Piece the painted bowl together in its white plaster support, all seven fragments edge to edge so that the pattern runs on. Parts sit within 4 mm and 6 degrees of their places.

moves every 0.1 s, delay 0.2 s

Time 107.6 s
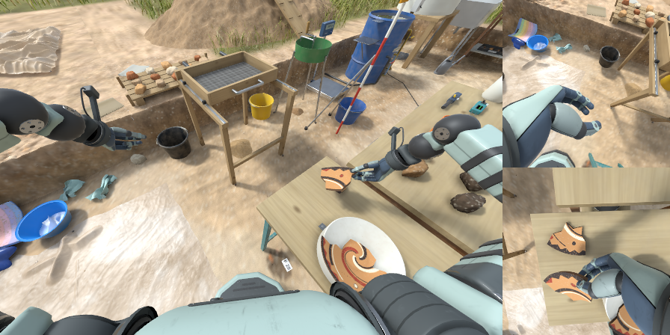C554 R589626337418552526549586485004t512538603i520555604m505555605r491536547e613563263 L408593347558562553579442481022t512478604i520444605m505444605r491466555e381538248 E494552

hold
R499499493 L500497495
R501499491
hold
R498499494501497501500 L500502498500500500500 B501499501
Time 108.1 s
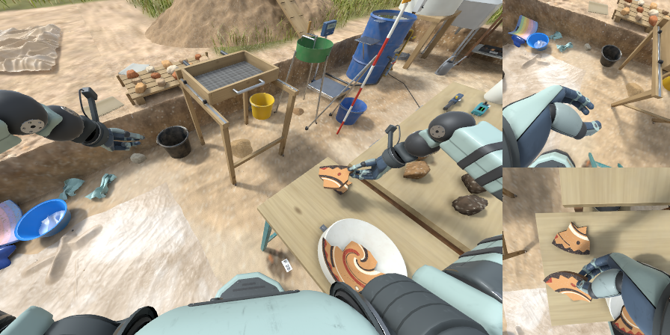C554 R589625337419553525551585485004t512538603i520555604m505554605r491536547e617563260 L408595346558561553578441482022t512478604i520444605m505444605r491466555e384538246 E494552

R493497490504491503500
R491497483507484505500
R491498475510478507500
R491500470511474510500 L498498494
R492503469510473511500
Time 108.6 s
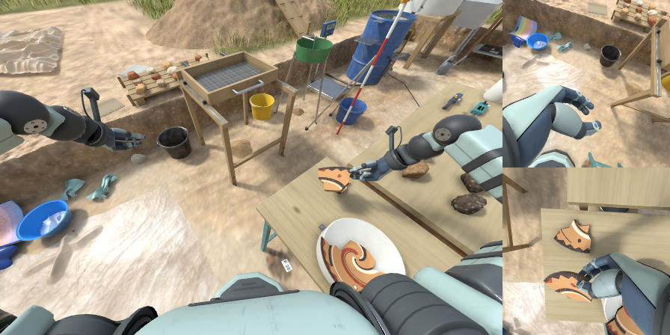C554 R587624334414549517549587496004t512538603i520555604m505555605r491536547e617565257 L408596347559561553578441482022t512478604i520444605m505444605r491466555e383538246 E494552

R491507473509473512500t501513494i499495498
R490510476508473513500
R490512477506474513500
R490514476505474513500
R490517476504474514500
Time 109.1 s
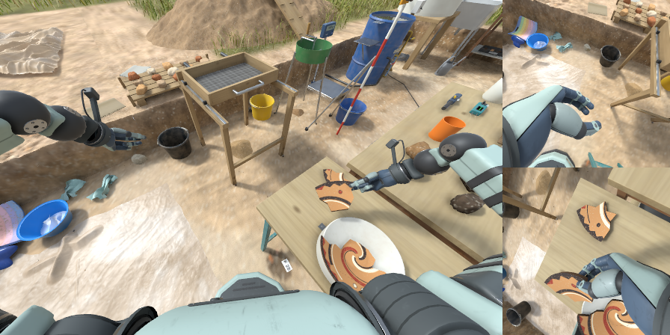C554 R583627319407528475519592534004t512538603i519554604m505554605r491536547e618569255 L408595348559561553579441482022t512478604i520444605m505444605r491466555e383538248 E494552

R490523477503473514500
R490527482502475513500e463498566
R492530488500480511500e461510562
R495524491499487507500e466518549
R496511493500495503500e476518530
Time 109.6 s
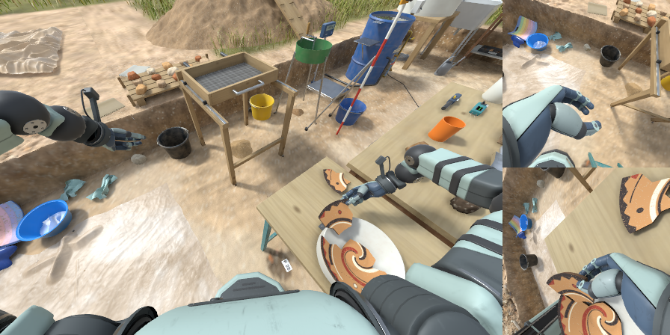C554 R581637310422511439482590539004t512538603i519554604m505554605r491536547e612566271 L408595347559561553579441482022t512478604i520444605m505444605r491466555e383538248 E494552

hold
R497498495500501500500
hold
hold
R498502496495504501500
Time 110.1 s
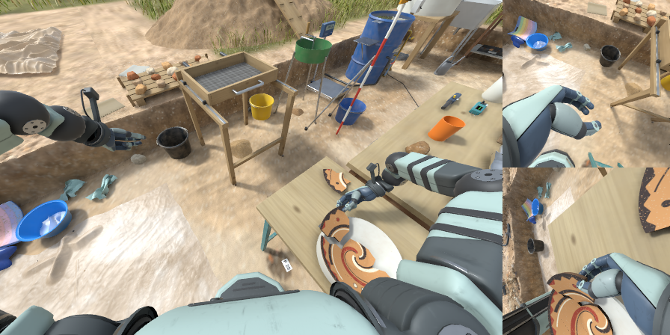C554 R580643308430506429470589536004t512538603i519554604m505554605r491536547e606569280 L408595347559561553578441482022t512478604i520444605m505444605r491466555e383538248 E494552

R498503493492505501500
R497505493494504501500
R497507496
R498507497
R498504495
